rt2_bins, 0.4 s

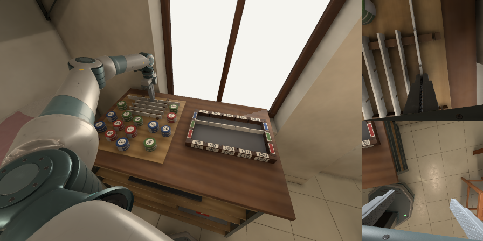R 473 -338 283, 0 0 -100, 0 -100 0, 128. L 650 648 29, 0 0 -100, 93 36 0, 3. Base. Head 35 43. Camera 123 48 576, 59 41 -69, 57 -82 0

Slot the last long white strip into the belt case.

0 128 128 128 128 128 128 0 128 123 165 128 128 128 255 128 128 128 128 128
